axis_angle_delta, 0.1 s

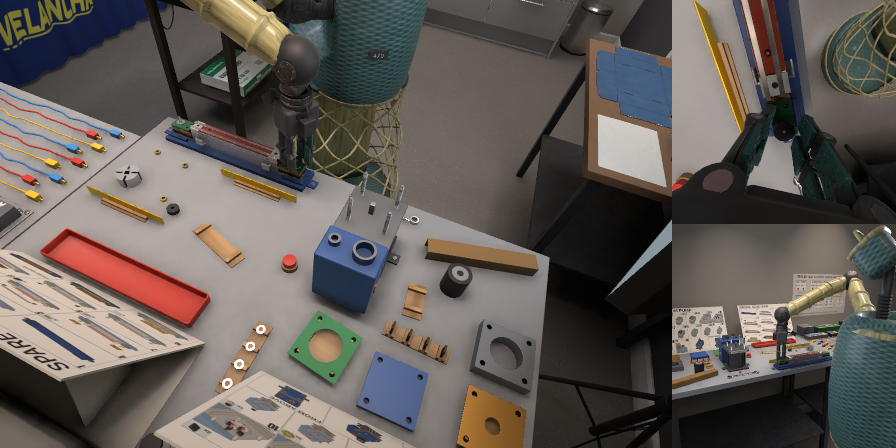R 552 -280 73, 0 0 -100, -46 89 0, 33. Base. Camera 1212 -364 668, -60 18 -78, 19 98 8

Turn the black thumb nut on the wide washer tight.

position: 0.0 0.0 0.0; rotation: 0.69 0.24 0.69 0.1; gripper: 0.0
base: 0.0 0.0 0.0
